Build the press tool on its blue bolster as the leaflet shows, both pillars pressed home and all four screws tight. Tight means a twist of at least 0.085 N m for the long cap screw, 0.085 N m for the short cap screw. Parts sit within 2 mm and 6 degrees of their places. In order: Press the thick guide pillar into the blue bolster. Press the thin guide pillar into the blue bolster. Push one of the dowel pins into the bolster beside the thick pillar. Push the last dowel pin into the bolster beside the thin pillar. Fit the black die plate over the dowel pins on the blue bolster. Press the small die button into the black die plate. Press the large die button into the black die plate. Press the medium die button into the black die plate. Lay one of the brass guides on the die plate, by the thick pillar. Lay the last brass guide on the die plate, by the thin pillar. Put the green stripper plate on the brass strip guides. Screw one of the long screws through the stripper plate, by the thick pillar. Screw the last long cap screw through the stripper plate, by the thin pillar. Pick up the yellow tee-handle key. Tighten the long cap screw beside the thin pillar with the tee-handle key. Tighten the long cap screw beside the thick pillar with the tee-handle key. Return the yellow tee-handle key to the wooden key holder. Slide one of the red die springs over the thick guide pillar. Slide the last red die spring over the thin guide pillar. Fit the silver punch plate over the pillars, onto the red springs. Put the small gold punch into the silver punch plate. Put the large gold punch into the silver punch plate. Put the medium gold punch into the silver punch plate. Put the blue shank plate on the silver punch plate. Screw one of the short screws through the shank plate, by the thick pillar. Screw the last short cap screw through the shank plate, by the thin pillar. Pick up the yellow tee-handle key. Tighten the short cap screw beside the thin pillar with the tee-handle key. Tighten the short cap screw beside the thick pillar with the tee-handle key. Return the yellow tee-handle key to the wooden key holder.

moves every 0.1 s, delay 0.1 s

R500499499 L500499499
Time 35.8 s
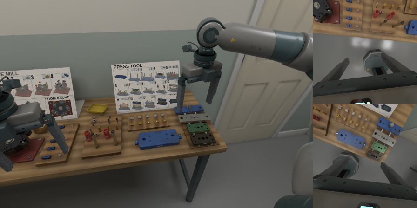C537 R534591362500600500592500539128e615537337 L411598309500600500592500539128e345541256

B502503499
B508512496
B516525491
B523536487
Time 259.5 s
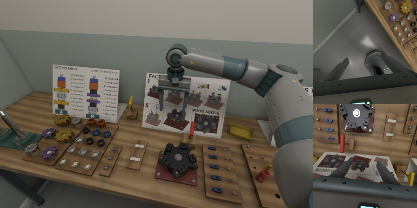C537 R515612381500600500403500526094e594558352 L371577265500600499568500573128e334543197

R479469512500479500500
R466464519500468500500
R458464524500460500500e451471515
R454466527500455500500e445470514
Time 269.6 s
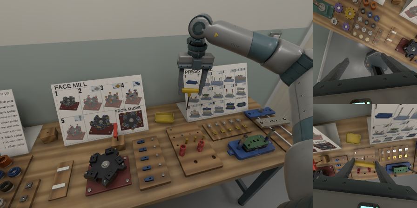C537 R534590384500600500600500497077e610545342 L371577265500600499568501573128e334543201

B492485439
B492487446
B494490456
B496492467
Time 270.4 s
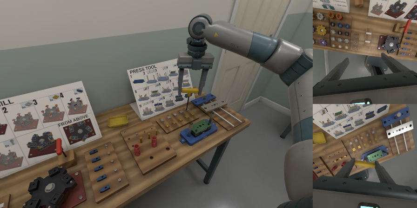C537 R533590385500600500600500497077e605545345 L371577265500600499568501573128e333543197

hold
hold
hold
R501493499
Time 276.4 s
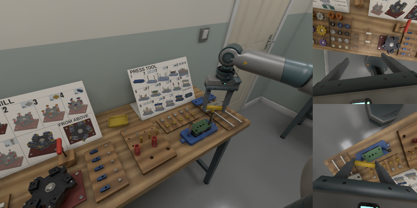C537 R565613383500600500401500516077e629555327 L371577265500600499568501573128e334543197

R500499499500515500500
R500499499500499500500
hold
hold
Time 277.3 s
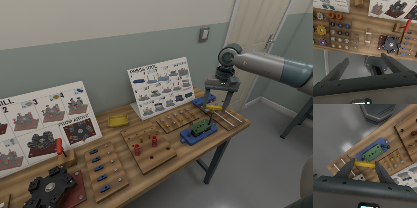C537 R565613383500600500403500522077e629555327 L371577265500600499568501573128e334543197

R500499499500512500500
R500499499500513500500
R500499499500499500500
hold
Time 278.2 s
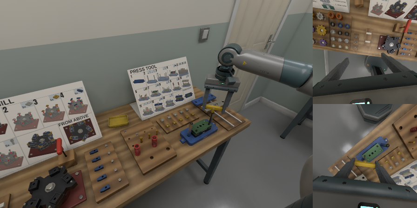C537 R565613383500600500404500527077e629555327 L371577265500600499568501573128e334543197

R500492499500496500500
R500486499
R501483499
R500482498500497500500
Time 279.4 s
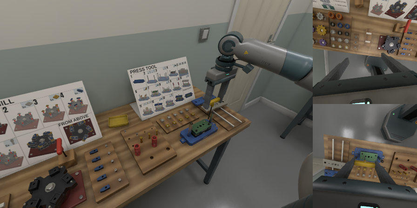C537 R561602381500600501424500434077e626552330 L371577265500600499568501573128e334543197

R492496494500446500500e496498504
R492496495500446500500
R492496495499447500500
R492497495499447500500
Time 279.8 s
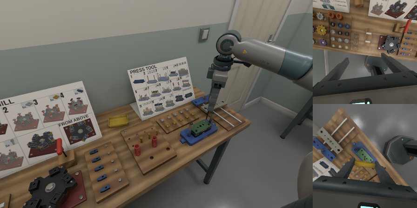C537 R558601379500600501483501402077e625552331 L371578265500600499568501573128e334543197

R492497495500446500500
R492496495500446500500
R492497494500446500500
R492497494500446500500e494498505
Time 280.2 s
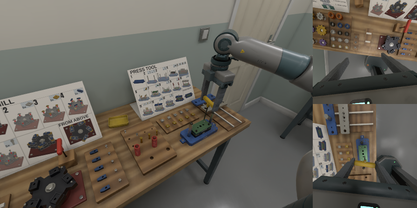C537 R555600378500600500548500412077e624553332 L371578265500600499568501573128e334543197

R492498495500446500500e497497503
R492498495500447500500
R492498495500447500500
R492499495500446500500
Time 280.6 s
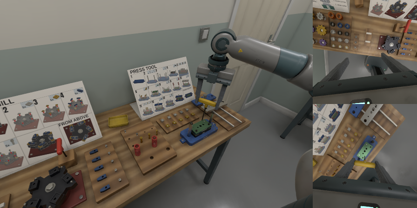C537 R552600376500600500593500462077e622552334 L371577265500600499568500573128e334543197

R492500495500446500500
R492501494500446500500
R492504494500448500500e497501503
R493506495500452500500
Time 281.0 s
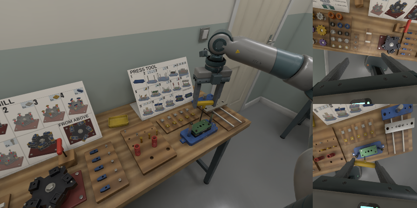C537 R548600374500600500596500529077e621553335 L371577265500600499568501573128e334543197

R496509497500468500500
R498510498
R500508499500496500500
hold
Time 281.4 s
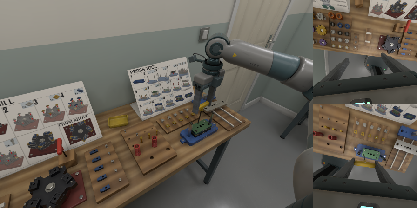C537 R547604374500600500579500561077e621554335 L371577265500600499568500573128e334543197

hold
hold
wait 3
R500506495
R499514493
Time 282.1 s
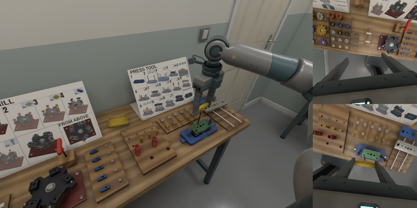C537 R547605374500600500579500561077e621554335 L371577265500600499568500573128e334543197

R500519493
R500517496
R501513498
R500508499500503500500
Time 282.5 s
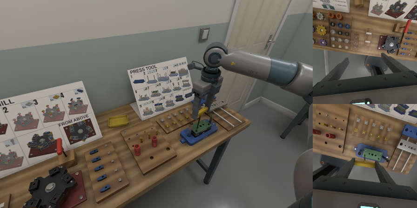C537 R546611372500600500579500561077e622557334 L371577265500600499568500573128e334543197

R501505499500519500500
R501502499500537500500
R501501499500550500500
R501500498500554500500e500498501
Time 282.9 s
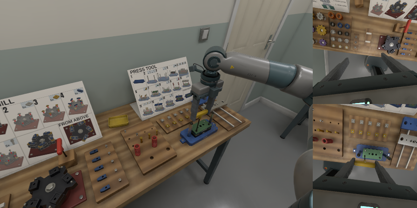C537 R547613372500600500593500536077e622557334 L371577265500600499568500573128e334543197

R501500498500555500500
R501499498500555500500
R500500499499555500500
R500500499499555500500
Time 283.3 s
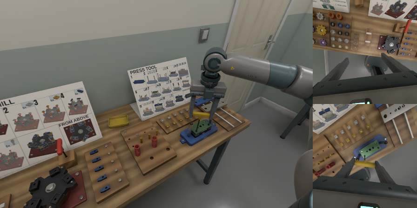C537 R547614372500600501595500468077e622558334 L371578265500600499568501573128e334543197

R500500498500555500500e499498501 Le500501502
R500500498500555500500
R500499498500555500500
R500499499500555500500
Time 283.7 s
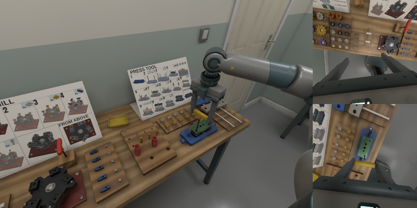C537 R547613372500600500552500415077e622556334 L371577265500600499568501573128e334543197

R500499498500555500500
R500499498500554501500e500498500 Le500500502
R500499499500546501500
R500500499500536501500
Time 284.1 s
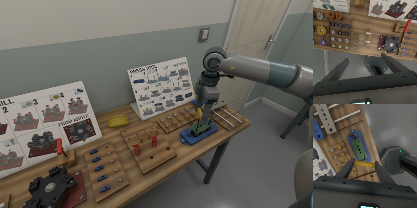C537 R547613371500600501487501401077e623556334 L371577265500600499568501573128e334543197

R500500499499530500500
R500500499500528500500
R500500499500528500500
R500500499500527500500
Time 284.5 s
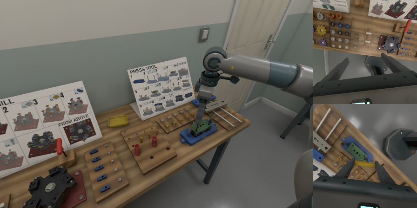C537 R546613371500600500450500414077e622556334 L371577265500600499568500573128e334542197

R500499499500527500500
R500499499500527500500
R500499499500527500500
R500499499500527500500e499497500
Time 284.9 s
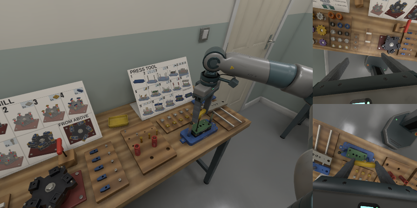C537 R546613371500600500423500436077e622557334 L371577265500600499568501573128e334542197

R500499499500528500500
R500499499500528501500
R500499499500528501500
R500499499500527500500
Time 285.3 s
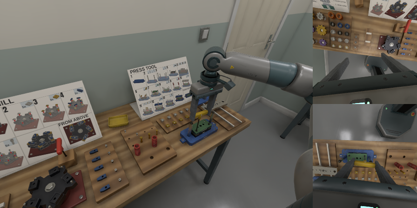C537 R546613371500600500406500466077e622556334 L371577265500600499568500573128e334542197

R500499499500527500500
R500499499500527500500
R500499499500528500500
R500499499500527500500
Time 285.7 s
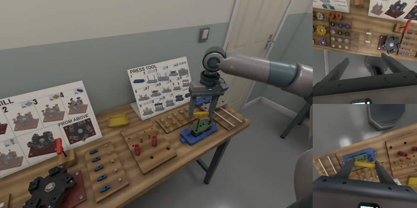C537 R546613371500600500400500500077e622556334 L371577265500600499568501573128e334542197

R500499499500522500500
R500499499500516501500
R500499499500512501500
R500499499500500500500
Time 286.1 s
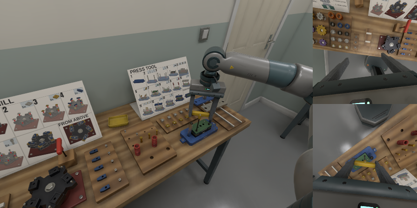C537 R546613371500600500403500525077e622556334 L371577265500600499568501573128e334542197

hold
R500499499500496500500
hold
hold
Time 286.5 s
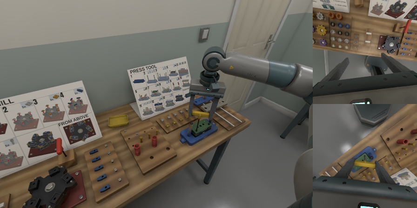C537 R546613371500600500403500523077e622556334 L371577265500600499568501573128e334542197

R500499499500504500500
R500499499500509500500
R500499499500513500500
R500499499500514500500
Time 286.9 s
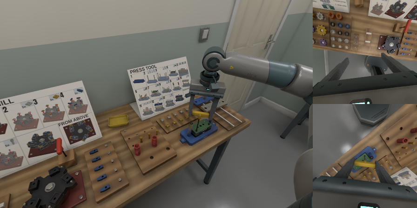C537 R546613372500600500404500529077e622556334 L371577265500600499568501573128e334542197

R500499499500498500500
hold
hold
hold
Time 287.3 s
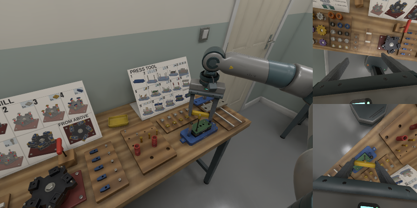C537 R546613372501600500404500530077e622556334 L371577265500600499568501573128e334542197

hold
R501498499500497500500
R501497499500495500500
R501492499
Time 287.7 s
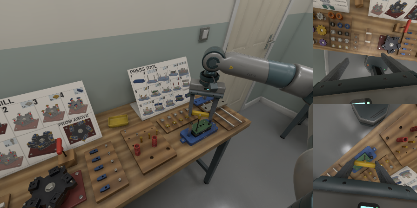C537 R546613372501600500404500526077e622556334 L371577265500600499568501573128e334542197

R500487499
R500483499
R500480499500499500500
R498473500500497500500
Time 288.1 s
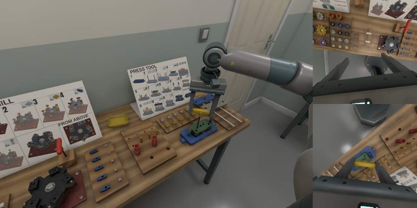C537 R546608372501600500403500525077e621555335 L371577265500600499568501573128e334542197

R493465501500493500500
R482463503500485500500
R471467506500476500500
R461476509500467500500e463486526
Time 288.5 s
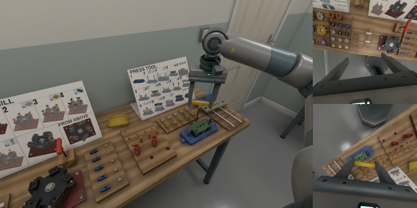C537 R540596373500600500400500508077e615551340 L371577265500600499568501573128e334542197

R454484512500461500500e459488527
R450489512500458500500e457482525
R451491512500458501500e456484523
R458492510500464501500
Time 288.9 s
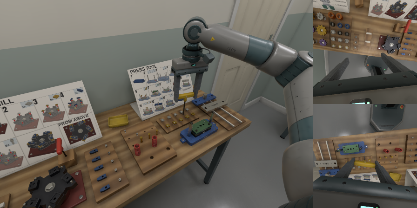C537 R523591377501600500409500458077e600545349 L371577265500600499568501573128e334542197

R468495508500471501500
R482498504501483501500
R493499501
hold
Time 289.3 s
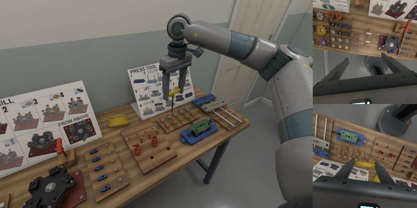C537 R515590380500600500423500436077e593544352 L371577265500600499568500573128e334542196

R501499499500500500500
hold
hold
B501502506
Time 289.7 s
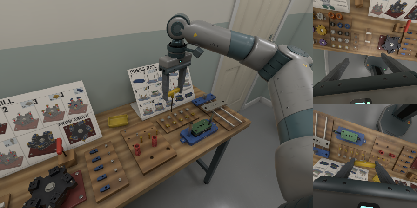C537 R514590380500600500423500436077e592544352 L371577265500600499568500573128e334542197

B502504517
B504507529
B505510539
B506513549
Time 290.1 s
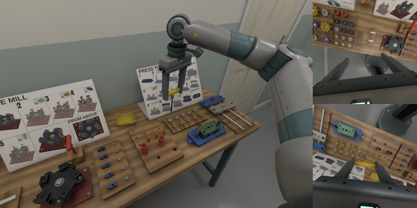C537 R514590380499600500423500436077e592544352 L371577265500600499568501573128e333542196

B507515558
B508517565
B508519571
B508520575
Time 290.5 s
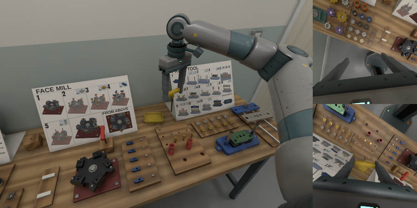C537 R514590380500600500423500436077e592544352 L371577265500600499568501573128e334542196

B508520577
B509519576
B509519574
B508518571
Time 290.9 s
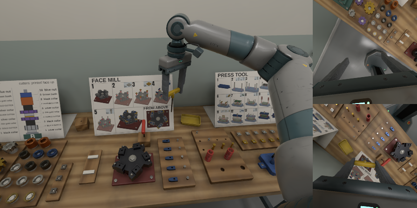C537 R515590380500600500423500436077e592544352 L371577265500600500568500573128e334542196

B507517566
B507515558
B506513549
B505510540
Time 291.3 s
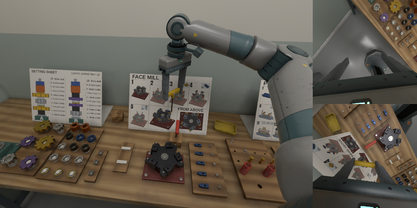C537 R515590380500600500423500436077e593544352 L371577265500600500568500573128e335542196

B503507529
R503500500500500501500 B502504517
hold
hold
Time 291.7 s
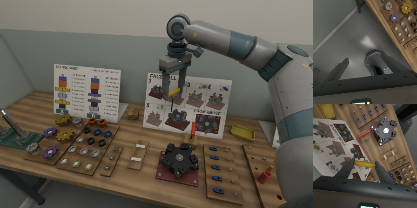C537 R515590380500600500423500436077e593544352 L371577265500600500568500573128e335542197

hold
R500499499
hold
hold
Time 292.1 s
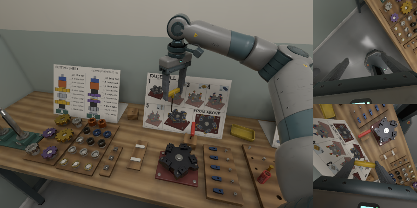C537 R514590380499600500423500436077e592544352 L371577265500600499568500573128e334542197

hold
hold
R501493499
R499488500500499500500e496488500
R488483507500494500500e483481504
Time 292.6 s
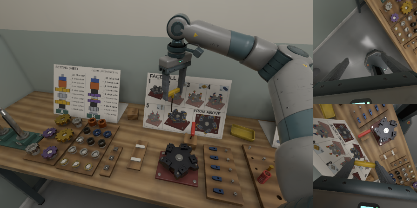C537 R514589380499600500423500436077e592543352 L371577265500600499568500573128e334542196

R474483515500487500500e471482508
R461488523500481500500
R453495528501477500500
R451500530501476500500
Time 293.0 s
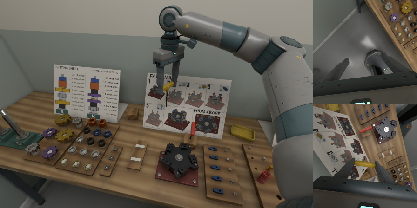C537 R504584386500600499435499424077e578537356 L371577265500600499568501573128e334542197

R450502530501476500500
R451502530501476501500
R451503529502475501500
R452506529502476501500
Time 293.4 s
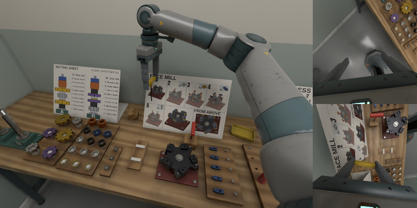C537 R486584397500600499461499408077e557537360 L371577265500600499568501573128e334542196

R455512527501477500500
R462526523501481500500
R470540519501485500500
R477549515502488501500
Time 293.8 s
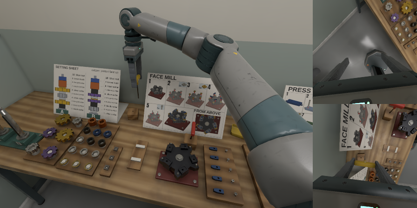C537 R470591407501600499487499401077e538541360 L371577265500600499568500573128e335542196

R481549513501489501500
R486542510501492501500
R491533506501495500500
R496524502501497500500
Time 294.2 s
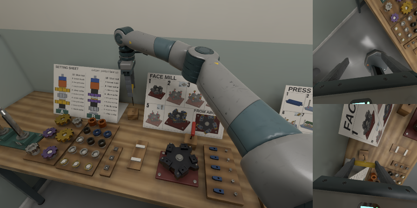C537 R463608411500600499500499400077e530549360 L371577265500600499568500573128e334542196

R499516501
R501509499
hold
hold
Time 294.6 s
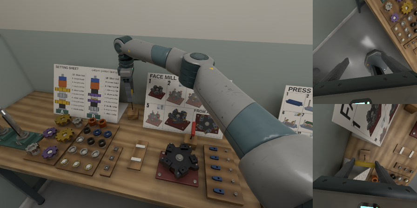C537 R462613412500600500502500400077e530552360 L371577265500600499568500573128e334542196

hold
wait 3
R502499500
R502501500
R502503499
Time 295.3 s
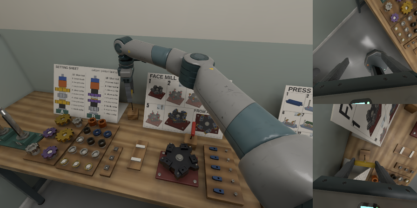C537 R462614412500600500501500400077e530552360 L371577265500600499568500573128e334542196

R502504499
R503504499
R502504499
R502505499
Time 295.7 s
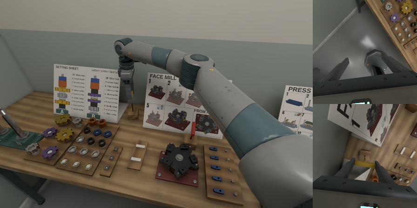C537 R462616412500600500501500400077e530553360 L371577265500600499568500573128e334542196

R502506499
R502506499
R502506499
R501505499
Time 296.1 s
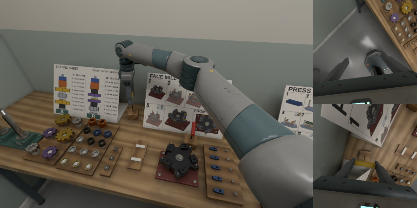C537 R462618412500600500501500400077e531554360 L371577265500600499568500573128e334542196

R501505499
R501505499
R501505500
R502505500
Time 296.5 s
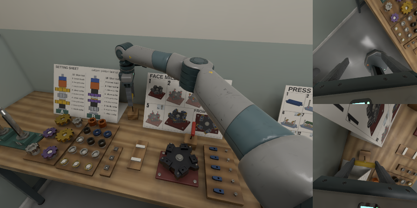C537 R462620412500600500501500400077e531555360 L371577265500600499568500573128e334542196

R502505499
R502506499
R501506499
R501506499
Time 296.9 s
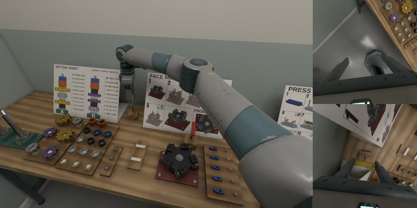C537 R462623412500600500501500400077e531557360 L371577265500600499568500573128e334542196

R501505499
R502504499
hold
hold
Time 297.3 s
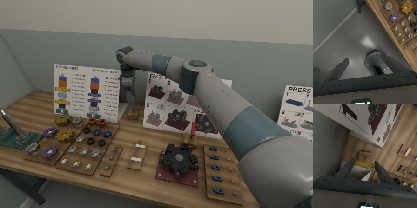C537 R463625412500600500501500400077e531558360 L371577265500600499568500573128e334542196

R501499499
hold
hold
R501499499500500500513
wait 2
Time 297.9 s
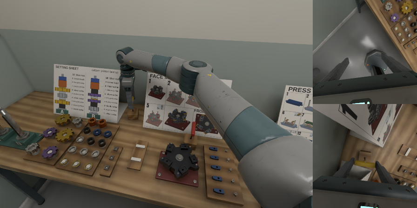C537 R462625412500600500501500400090e530558360 L371577265500600499568500573128e334542196

hold
R502495499
R502487499
R502478499
